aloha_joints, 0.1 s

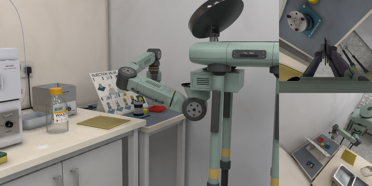R joints -10 108 71 101 69 104 -34, 559 -323 139, 0 0 -100, -89 -46 0, 3. Torso joints 594. Base. Camera -141 1464 477, 40 -90 -16, -91 -40 0
[-0.169, 1.877, 1.235, 1.758, 1.198, 1.823, -0.597, 0.02, 0.594, 0.000, 0.000, 0.000]

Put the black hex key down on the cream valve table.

[-0.184, 1.873, 1.238, 1.820, 1.188, 1.798, -0.204, 0.00, 0.594, 0.000, 0.000, 0.000]
